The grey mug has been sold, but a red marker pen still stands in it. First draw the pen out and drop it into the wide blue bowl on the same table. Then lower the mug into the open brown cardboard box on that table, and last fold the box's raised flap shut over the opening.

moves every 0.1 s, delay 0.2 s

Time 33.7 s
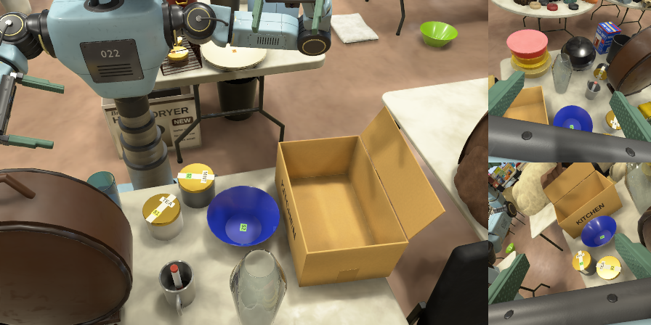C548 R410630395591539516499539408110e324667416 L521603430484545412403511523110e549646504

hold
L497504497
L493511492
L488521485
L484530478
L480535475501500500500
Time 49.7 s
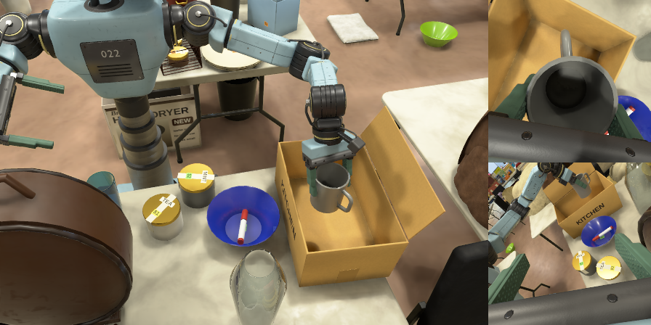C548 R410630395591539516499539408110e324667416 L554688395513593466406500465077e545657486

L509551501
L506549501
L503542501
L501534500
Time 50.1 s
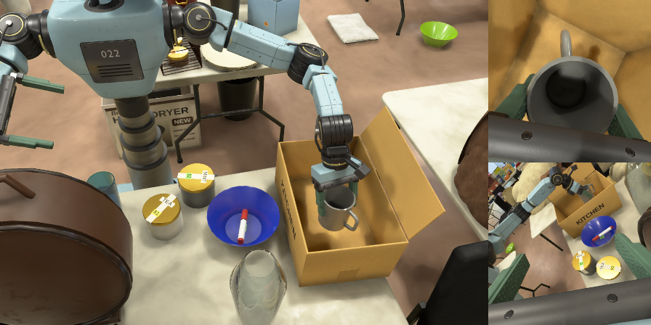C548 R410630395591539516499539408110e324667416 L561710396513593466406500465077e545662489

L500523500
L500514500
L500509501
L500506500
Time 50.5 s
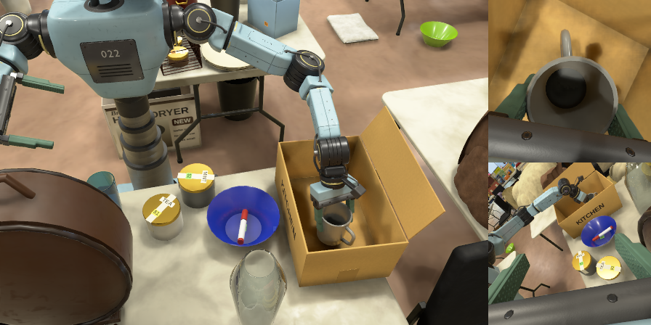C548 R410630395591539516499539408110e324667416 L562725396514593466406501465077e543667488

hold
hold
L499500500500499500500
hold
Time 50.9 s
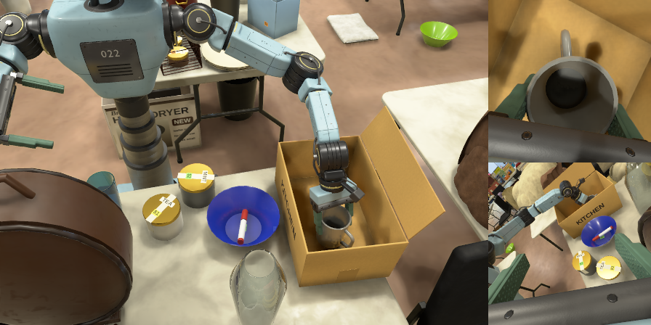C548 R410630395591539515499539408110e324667416 L562728396513593466406501465077e542668488

L500500500500500500500
hold
hold
L500501500500500500533
hold
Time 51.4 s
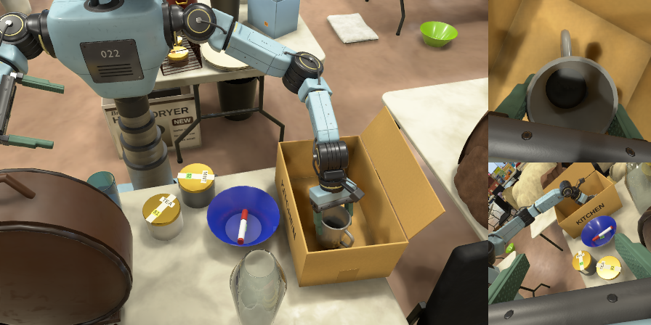C548 R410630395591539516499539408110e324667416 L562728396513593466407500464077e542668488

hold
hold
hold
hold
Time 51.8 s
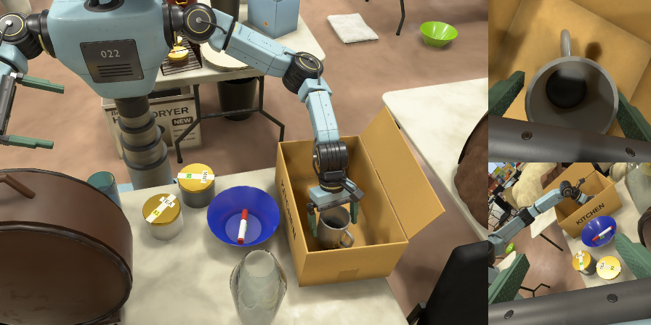C548 R410630395591539516499539408110e324667416 L562729396513593466407500464110e542669488

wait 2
L500490500
L500479501
L501465501
L502456501
L504450501
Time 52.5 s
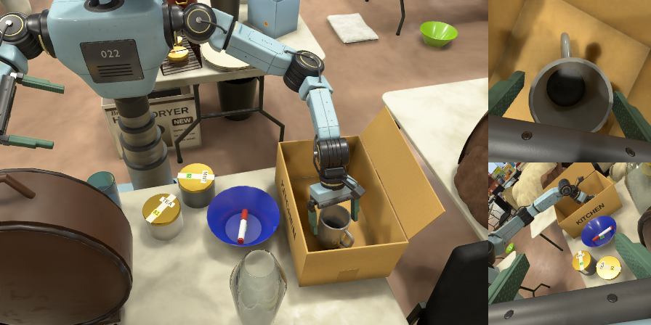C548 R410630395591539516499539408110e324667416 L562724397514593466407500464110e543667489

L506449502500500500488
L509449504
L511449505500500500463
L515450506500497500500
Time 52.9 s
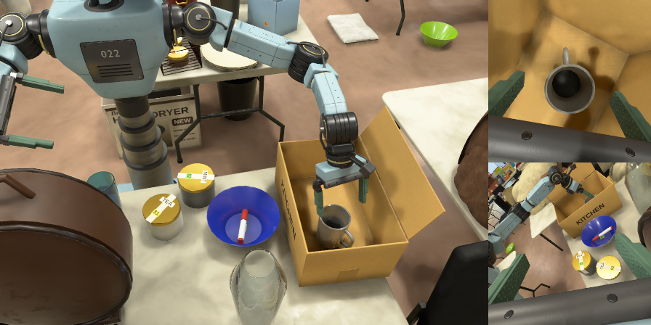C548 R410630395591539516499539408110e324667416 L564703397514593465407500464109e545660489

L520452508500493500462
L526456510500490500500
L531461513500489500463
L537468515500488500500
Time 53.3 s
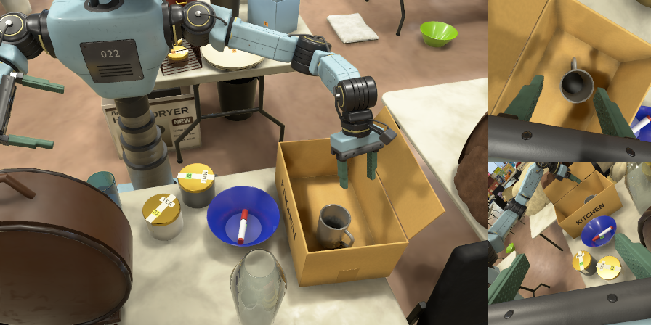C548 R410630395591539516499539408110e324667416 L571681400516593466409500459057e546653488

L542474518500488500469
L545481521500489500500
L546486523500488499500
L544495527500488499500
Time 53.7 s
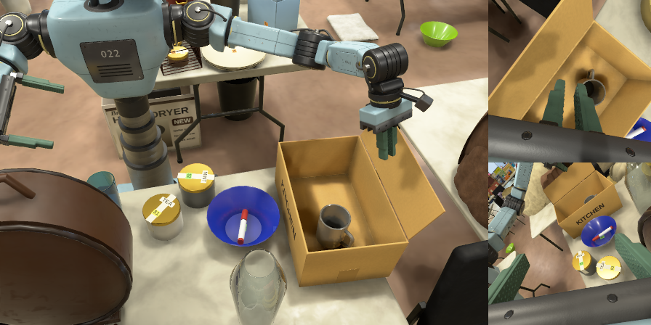C548 R410630395591539516499539408110e324667416 L586666407521593469417500444006e546647485

L541506530500488499500
L535520531500488499500
L526531530500489499500
L511538524500492500500
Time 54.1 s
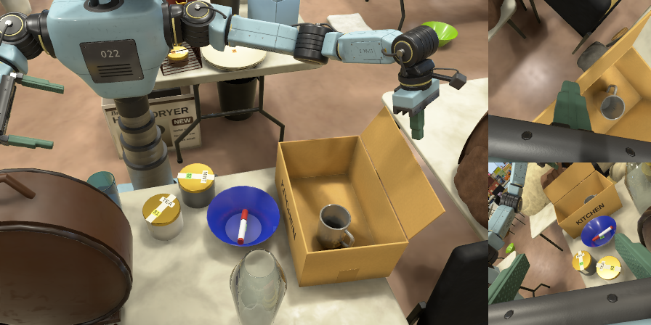C548 R410630395591539515499539408110e324667416 L605664419526593473429500430000e547643485

L497539517500495500500
L490531508500497500500
L488521502
L492511499
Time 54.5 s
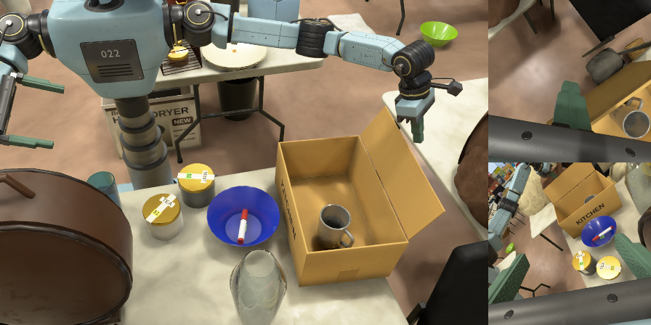C548 R410630395591539516499539408110e324667416 L611679429530593477438500422000e549646499

L497503500
hold
hold
L491495499
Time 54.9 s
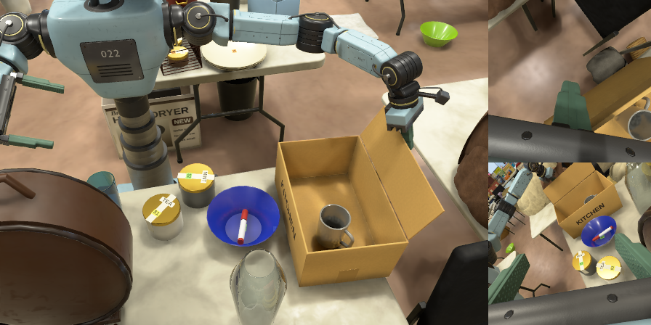C548 R410630395591539516499539408110e324667416 L608685430530593477439500421000e549645503

L481489497
L471484496
L464482495
L459486495
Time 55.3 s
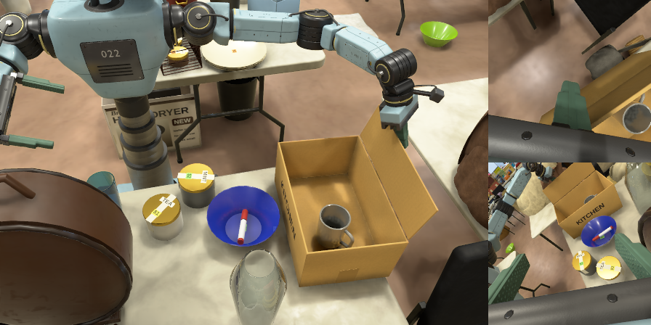C548 R410630395591539516499539408110e324667416 L602682429530593477439500421000e549644505

L456494495
L457504495
L459512495
L462521495
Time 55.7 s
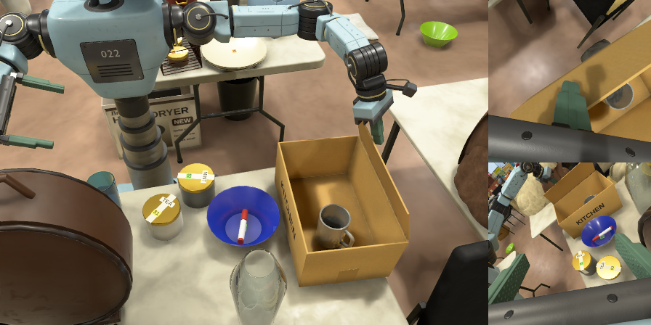C548 R410630395591539516499539408110e324667416 L584677427531592477439500421000e549639510

L468528496
L477530497
L485529498
L492522498
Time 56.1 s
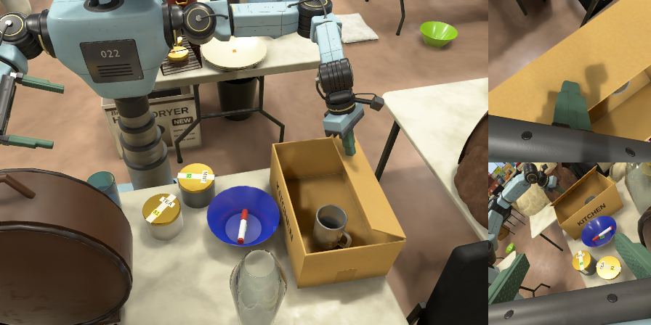C548 R410630395591539516499539408110e324667416 L569687425531592477439500421000e549638512

L496514499
L499509500
L499507500
L500504500
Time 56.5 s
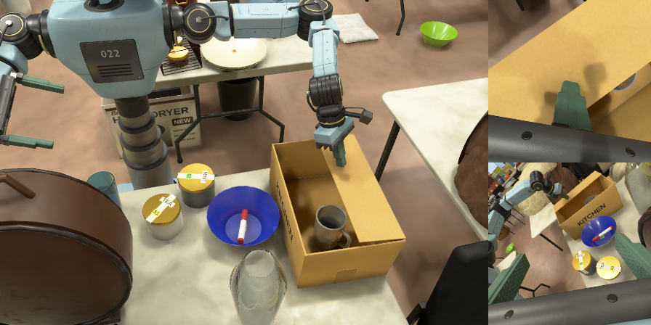C548 R410630395591539516499539408110e324667416 L566695424530592477439500421000e549639511

hold
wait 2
L500502500
L500504500
L500505500
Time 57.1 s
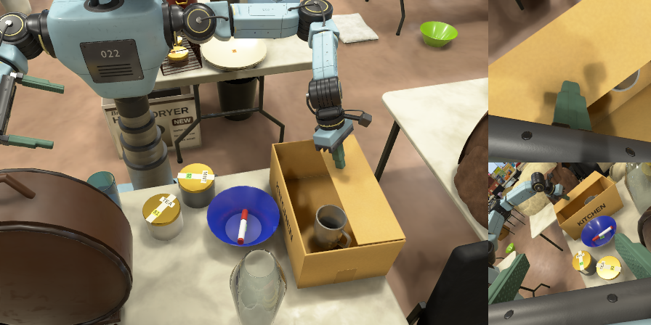C548 R410630395591539516499539408110e324667416 L566697424530592477439500421000e549640511

L500500500
hold
hold
hold
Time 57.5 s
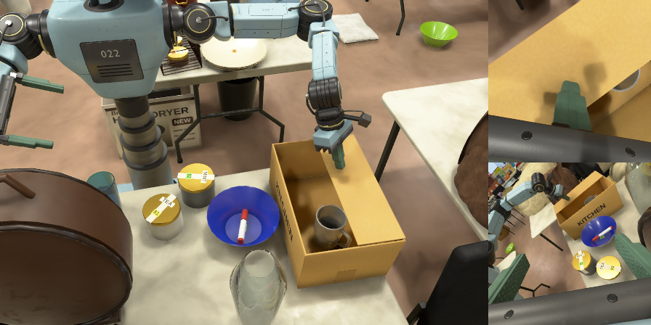C548 R410630395591539516499539408110e324667416 L566697424530592477439500421000e549640511

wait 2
L500492500
L499483501500500500534
L496473504
L493466507500500500540
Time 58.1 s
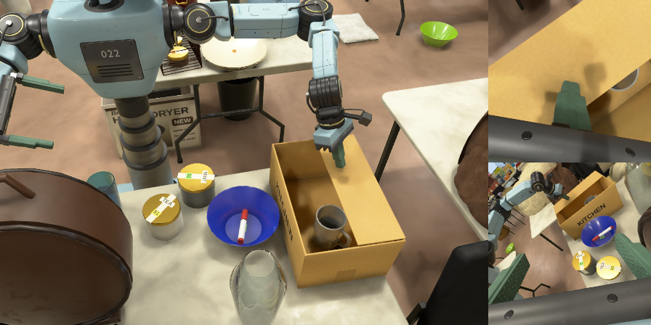C548 R410630395591539516499539408110e324667416 L566695424530592477439500421000e549640511

L489462510500500500540
L486462513500500500540
L483466515500500500540
L483471515501500500540
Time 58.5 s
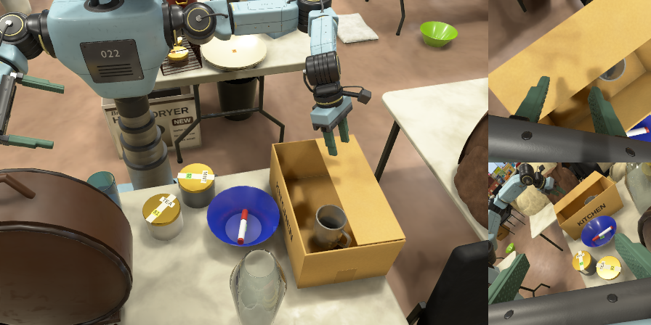C548 R410630395591539516499539408110e324667416 L562680428530592477439500421058e549635514

L486479512501500500530
L491487508
L496493504
hold
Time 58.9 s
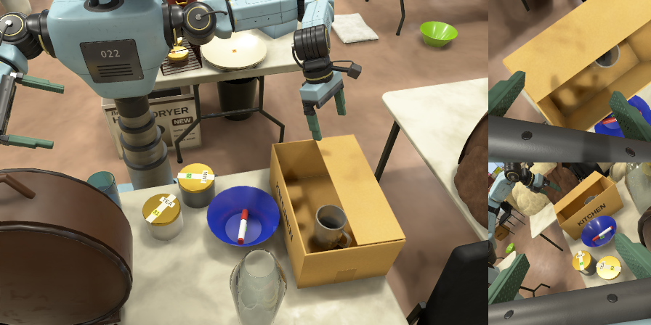C548 R410630395591539516499539408110e324667416 L555669433531592477439501421109e548630519

hold
hold
hold
hold
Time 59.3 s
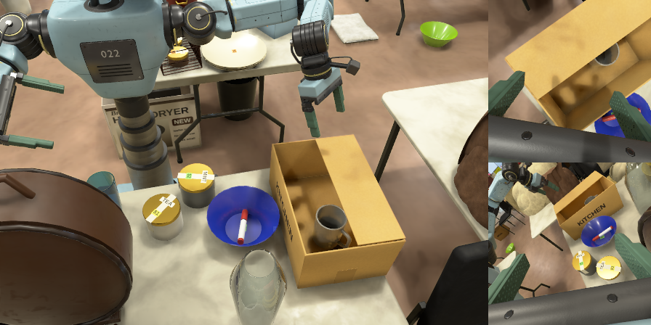C548 R410630395591539516499539408110e324667416 L554667434530592477439501421109e547630519

hold
hold
hold
hold
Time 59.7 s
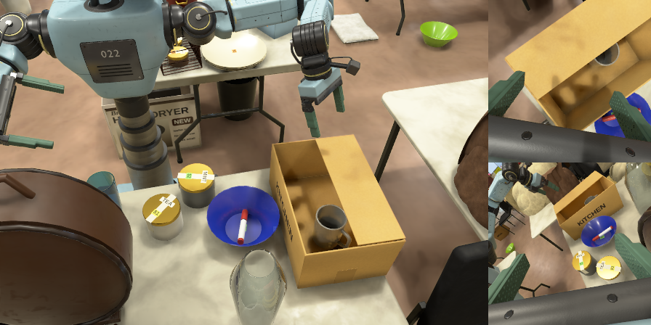C548 R410630395591539516499539408110e324667416 L554667434530592477439501421109e547630519

hold
hold
hold
hold
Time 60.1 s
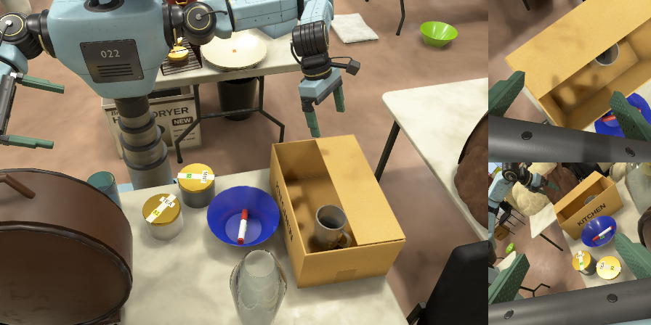C548 R410630395591539516499539408110e324667416 L554667434530592477439501421109e547630519

done
